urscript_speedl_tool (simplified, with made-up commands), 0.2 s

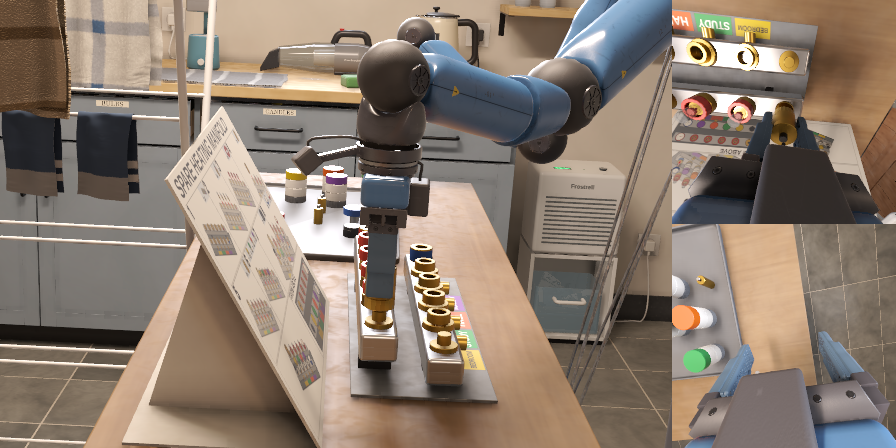R 91 385 2064, -34 94 1, 2 0 100, 94. L 66 356 1070, 0 100 0, -9 0 -100, 33. Base. Camera 1338, 1 27 96, 100 -5 0

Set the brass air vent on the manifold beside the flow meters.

right: speedl(in_tool([0.000, 0.000, 0.000, 0.00, 0.00, 0.00]), a=5)
right: rq_move(0)
left: speedl(in_tool([0.000, 0.003, 0.002, 0.00, 0.00, 0.00]), a=5)
left: rq_move(255)
set_base([0.000, 0.000, 0.00])
